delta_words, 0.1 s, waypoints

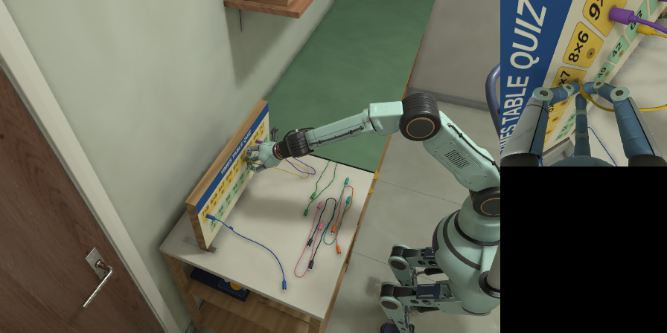R -56 1013 960, -65 66 37, 58 75 -32, 10, tips 0 -15 147, 11 2 144, -12 2 145. Base. Camera 1198, -4 73 68, 100 6 0

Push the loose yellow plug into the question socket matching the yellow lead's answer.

R left 3 away 1 close 10t500501500i485498493m515498493 B501500500
